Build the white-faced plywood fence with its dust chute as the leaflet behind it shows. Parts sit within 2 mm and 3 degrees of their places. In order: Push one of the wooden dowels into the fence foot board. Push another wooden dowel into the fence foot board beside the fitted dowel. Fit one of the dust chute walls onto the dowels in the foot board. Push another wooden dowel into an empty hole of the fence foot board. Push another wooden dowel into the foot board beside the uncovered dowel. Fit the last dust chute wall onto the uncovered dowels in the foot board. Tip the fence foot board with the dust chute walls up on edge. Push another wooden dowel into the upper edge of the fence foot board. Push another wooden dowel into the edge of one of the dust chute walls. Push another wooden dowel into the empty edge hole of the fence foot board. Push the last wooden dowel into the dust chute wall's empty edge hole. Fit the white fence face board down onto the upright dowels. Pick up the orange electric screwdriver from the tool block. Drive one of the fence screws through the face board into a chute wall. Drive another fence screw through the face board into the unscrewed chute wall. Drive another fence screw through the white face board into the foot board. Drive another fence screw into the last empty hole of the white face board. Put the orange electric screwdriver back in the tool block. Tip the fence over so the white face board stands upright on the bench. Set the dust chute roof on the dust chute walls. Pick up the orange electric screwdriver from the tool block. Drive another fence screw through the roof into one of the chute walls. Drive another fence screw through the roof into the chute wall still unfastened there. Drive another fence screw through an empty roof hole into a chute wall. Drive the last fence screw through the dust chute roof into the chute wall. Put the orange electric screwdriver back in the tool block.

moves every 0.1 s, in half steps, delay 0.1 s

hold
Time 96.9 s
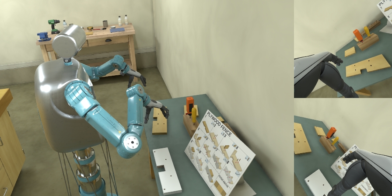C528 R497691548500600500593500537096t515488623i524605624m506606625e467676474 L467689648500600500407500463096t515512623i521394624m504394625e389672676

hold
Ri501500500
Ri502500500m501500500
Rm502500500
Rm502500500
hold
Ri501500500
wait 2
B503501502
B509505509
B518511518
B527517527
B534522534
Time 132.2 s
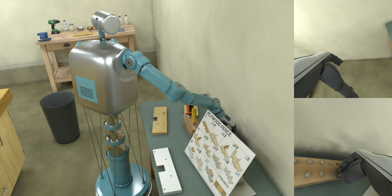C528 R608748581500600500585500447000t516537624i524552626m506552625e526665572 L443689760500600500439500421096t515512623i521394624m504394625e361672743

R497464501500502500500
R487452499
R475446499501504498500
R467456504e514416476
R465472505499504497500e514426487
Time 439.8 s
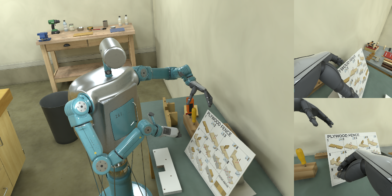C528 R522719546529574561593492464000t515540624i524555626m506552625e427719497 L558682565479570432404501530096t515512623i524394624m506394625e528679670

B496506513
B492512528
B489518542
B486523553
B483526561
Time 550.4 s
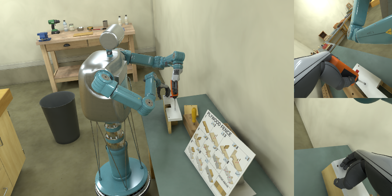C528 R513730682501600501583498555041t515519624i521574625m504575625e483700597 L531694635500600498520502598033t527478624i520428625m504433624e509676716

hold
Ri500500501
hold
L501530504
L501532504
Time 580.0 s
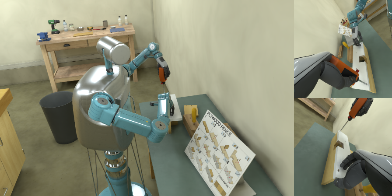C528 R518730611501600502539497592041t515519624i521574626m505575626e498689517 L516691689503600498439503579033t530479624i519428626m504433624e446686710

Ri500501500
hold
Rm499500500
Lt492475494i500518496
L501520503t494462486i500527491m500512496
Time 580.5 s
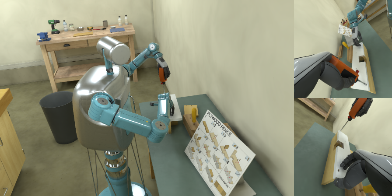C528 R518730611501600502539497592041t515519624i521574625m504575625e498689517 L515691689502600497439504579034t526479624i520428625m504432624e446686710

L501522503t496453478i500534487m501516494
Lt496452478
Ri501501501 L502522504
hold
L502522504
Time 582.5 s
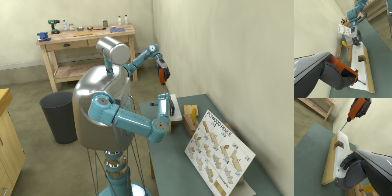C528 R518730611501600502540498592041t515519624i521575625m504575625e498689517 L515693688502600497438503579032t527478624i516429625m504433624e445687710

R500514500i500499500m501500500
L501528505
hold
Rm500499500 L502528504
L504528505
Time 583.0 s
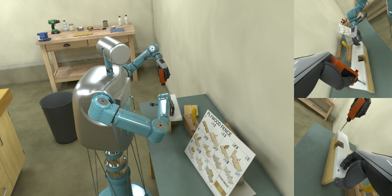C528 R518730611501600502540498592041t515519624i521575625m504575625e498689517 L515694689502600497438503578032t527478624i516429625m504433624e445687710

L502528504
Ri500499501m500500501 L502528504
L502528504
hold
hold
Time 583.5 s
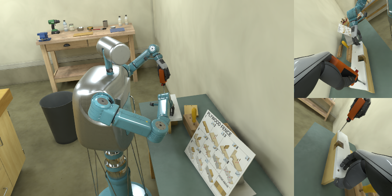C528 R518730611501600502540497592040t515519624i521574626m504574626e498689517 L515694688502600498438503578032t527478624i516429625m504433624e445687710

hold
hold
hold
L501530505
Rm500501500 L501532505
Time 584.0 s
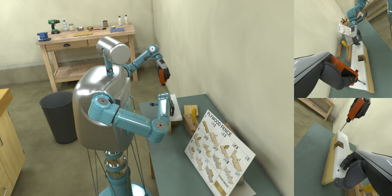C528 R518730611501600503540497592040t515519624i521574626m504574626e498689517 L515695689502600497438503578032t528478624i516429625m504433624e445688710

L502534504
Ri500499500
hold
Ri500499499 L501534505
hold
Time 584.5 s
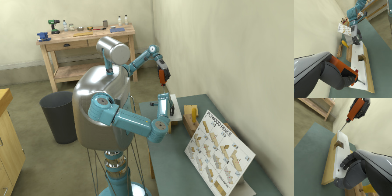C528 R518730611501600503540497592041t515519624i521574626m504574625e498689517 L515695689502600498438503578032t528478624i516429625m504433624e445688709

hold
L502534504
hold
L502534504
hold
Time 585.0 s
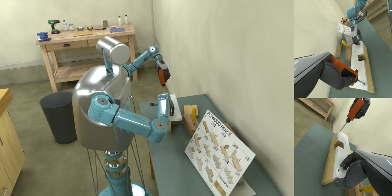C528 R518730611501600502540498592041t515519624i521575625m504574625e498689517 L515695689502600498438503578032t528478624i516429625m504433624e445688709

L501534505
Ri500498501
hold
L502534504
Rm499500500
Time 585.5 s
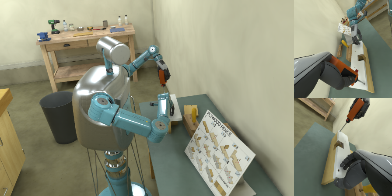C528 R518730611501600502540497592041t515519624i521574626m504575625e498689517 L515696689502600497438503578032t528478624i516429625m504434624e444688709

hold
Rm500499500 L501534505
Rm501500500
Ri501499500
L502534504
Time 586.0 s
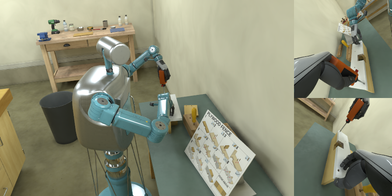C528 R518730611501600503540497592040t515519624i521574626m504574625e498689517 L515696689502600497437503578032t528478624i516429625m504434624e444689709

hold
hold
hold
Rm499500500
hold
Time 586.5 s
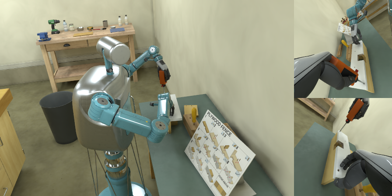C528 R518730611501600502540497592041t515519624i521574626m505574625e498689517 L515696689502600498437503578032t529478624i515429625m504434624e444689709

hold
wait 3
L500534504
Ri500498499 L500536504
hold
Rm501500500 L502536504
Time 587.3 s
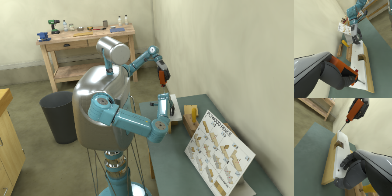C528 R518730611501600502540498592041t515519624i521574625m504574625e498689517 L515696689502600498437503578031t529478624i515429625m504434624e444689709

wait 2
Ri499499501 L503520502t493459483i505529490m501512496
L504506500t492464487i505525492m501510497
L504496500t491468489i503523493m501508497
Rm500501501 L501488498t491470491i500522494
L500480500t492472492i500520494m500508497
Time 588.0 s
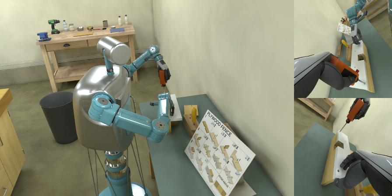C528 R518730612500600502539498592039t515519624i521572625m505574625e498689517 L516696689502600498438502578033t527479624i520428625m504433625e445688709

Ri500502501 L502478501t495473492i501519495
L502484501t498473492i501518495
L501488498t499474493m501509497
Ri500503500m499501500 Lt500475493
Ri501503500 Li499517495
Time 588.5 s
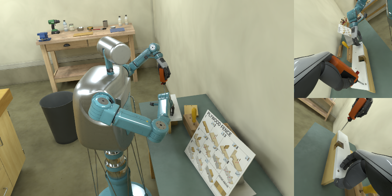C528 R518730612500600502539498592039t515519624i521572626m505574625e498689517 L516692689502600498439503579035t523480624i521428625m504431625e447686710

L502500501
Ri501503501 Lt501475493
Ri500504501 Li500517496
Lt501476494
Lt501476494
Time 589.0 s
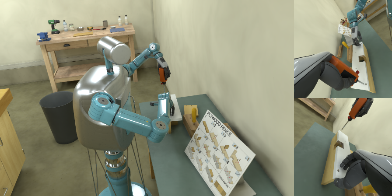C528 R518730612500600502539498592040t515519624i521573625m504574625e498689517 L516691689502600498439503579035t525480624i519428625m504432625e447686710

hold
Ri500505501
Rm501501501
hold
L502502501t502476494i500516496m500507498
Ri500506500
hold
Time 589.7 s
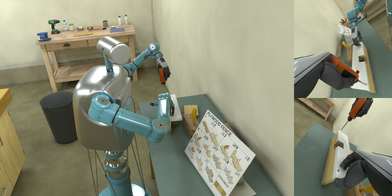C528 R518730612501600502539498592040t515519624i521573625m504575625e498689517 L516692689502600498439503579035t526480624i519428626m504432625e447686710

hold
Rm500500501
Ri500503501
R499508497i500502501
R499498497
R499490497i500501500
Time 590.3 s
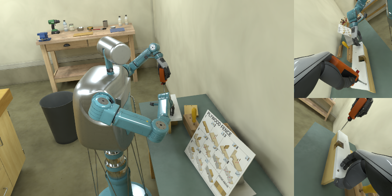C528 R518730611501600502539498592042t515519624i521577626m504575626e498689517 L516692689502600498439503579034t527479624i519428626m504432625e447686710

R500484500i500498500m499500500
R500484500i500497499
R500488500m500500499
Ri500498500
R500498500
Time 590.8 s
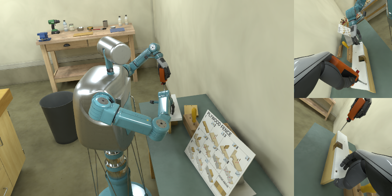C528 R519726611500600501540500592041t515519624i521575625m504575626e499687517 L516692689502600498439503579034t527479624i519428626m504432625e447686710

hold
hold
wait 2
L501480498
L501460498
L500440500
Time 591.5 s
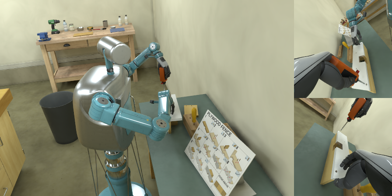C528 R519726611500600500540500592041t515519624i521574626m504575625e499687517 L516689689502600498439503579034t527479624i519428626m504432625e447685711

L500432500
L500440500
L498458499
L498474499
L500484500
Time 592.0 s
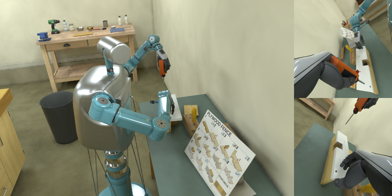C528 R519726611500600500540500592041t515519624i521574626m504575625e499687517 L516676688502600498439503579034t527479624i519428626m504432625e452677714

L500492500
L500496500
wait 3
L501498498
L505500496498498499500
L515504490498494499500
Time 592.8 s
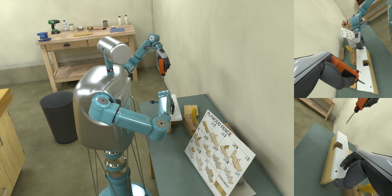C528 R519726611500600500540500592041t515519624i521574626m504575625e499687517 L516674689502600498439503579034t527479624i519428626m504432625e453676714

L525508482497492498500
L534510474495488497500e514508497
L544512466494484494500e521520492
L552514459494482494500e526518492
L557516450492482493500e526514492
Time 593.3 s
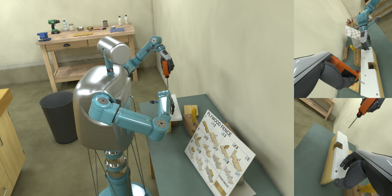C528 R519726611500600500540500592041t515519624i521574626m504575625e499687517 L524677683504600495432507573034t527479624i519428626m504432625e455677713

L561518441492482490500e529516490
L562516435491480488500e530516488
L562514427491480488500e531508491
L558510423491484488500e532496493
L551506423491486488500e526484499
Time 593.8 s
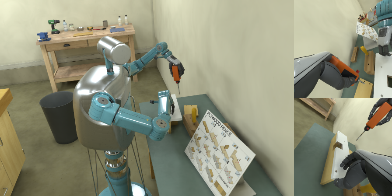C528 R519726611500600500540500592041t515519624i521574626m504575625e499687517 L540682667513599490421517560034t527479624i519428626m504432625e463680711

L540504429491490488500e521472503
L529504436493494489500e519468504
L521502445493496491500e517472503
L514500453493498491500e512478503
L509498457495500492500e514484499
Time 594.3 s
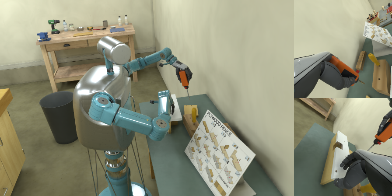C528 R519726611500600500540500592041t515519624i521574626m504575625e499687517 L550684649523596486419527552034t527479624i519428626m504432625e469673711

L506498462495500492500e513490498
L505498468e514494497
L502500473498502496500e511496497
L502498480e507496500
L500500488498500499500e504498500
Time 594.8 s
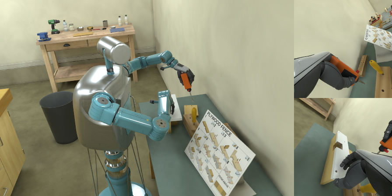C528 R519726611500600500540500592041t515519624i521574626m504575625e499687517 L552684639528594482420533551034t527479624i519428626m504432625e473671711

L499498495498500499500
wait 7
Lm500508497
hold
hold
L520504486501494503500
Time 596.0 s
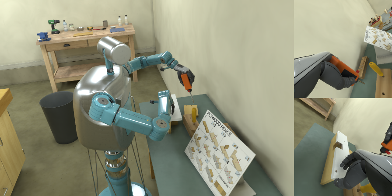C528 R519726611500600500540500592041t515519624i521574626m504575625e499687517 L552684638529594482421534551034t527479624i519428626m504432625e474670711

L543514467502488508500
L566522448503482511500
L577526441504478512500
L582526437504476512500
L582526437505476512500
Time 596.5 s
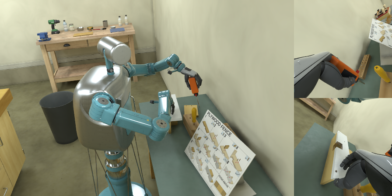C528 R519726611500600500540500592041t515519624i521574626m504575625e499687517 L565689629524596487413527542034t527479624i519428626m503433625e491682696

L583528435503478514500
L583528435503478514500
L582528437504476512500
L583528438504476512500
L583528438504476512500
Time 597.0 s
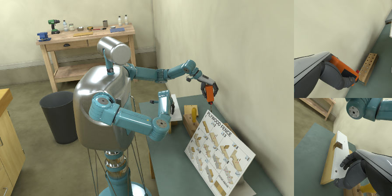C528 R519726611500600500540500592041t515519624i521574626m504575625e499687517 L586697612513599494404514523034t527479624i519428626m503433625e511683669

L582530440503478511500
L571530447504480509500
L554530460503484507500
L529530478
L513530494500496500500
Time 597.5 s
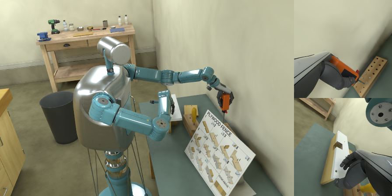C528 R519726611500600500540500592041t515519624i521574626m504575625e499687517 L605705598502600500400502505034t527479624i519428626m503433625e520673640

L504524500
L502516501
hold
hold
hold
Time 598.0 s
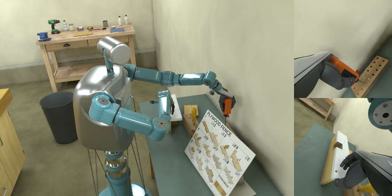C528 R519726611500600501540500592041t515519624i521574626m504575625e499687517 L606710597502600500400502504034t527479624i519428626m503433625e520674637

hold
hold
L500502500
L502504501
L502504501
hold
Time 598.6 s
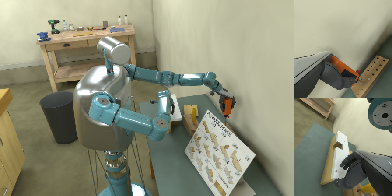C528 R519726611500600500540500592041t515519624i521574626m504575625e499687517 L607711597502600500400502503034t527479624i519428626m503433625e520674637

hold
L500498500
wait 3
L500500500
L500502500
L500504500
L500502500
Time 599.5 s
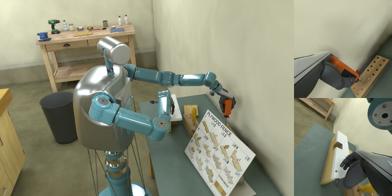C528 R519726611500600501540500592041t515519624i521574626m504575625e499687517 L607712597502600500400502504034t527479624i519428626m503433625e520674637

L498502499
L498504499
L500506500
L500508500
R500500500
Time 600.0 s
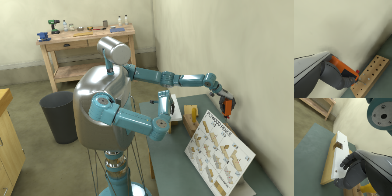C528 R518726611500600501540500592041t515519624i521574626m504575625e499687517 L607713597503600500400503504034t528479624i519428625m503433625e520675636

hold
hold
hold
L500502500
L499500502
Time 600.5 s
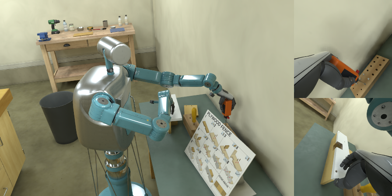C528 R518726611500600501540500592041t515519624i521574626m504575625e499687517 L607713597503600500400503503034t528479624i519428625m503433625e520675636

hold
L500500500
hold
hold
R500480500e507482500 L500488500
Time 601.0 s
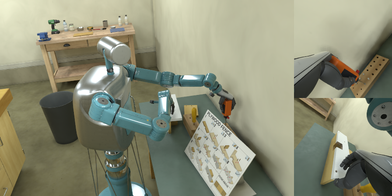C528 R518726611500600501540500592041t515519624i521574626m504575625e499687517 L607713597502600500400502503034t528479624i519428625m503433625e520675636

R500460500 L500476500
R498452499 L500460500
R498456499 L500452500
R500472500 L500446500
L498444499500502500500
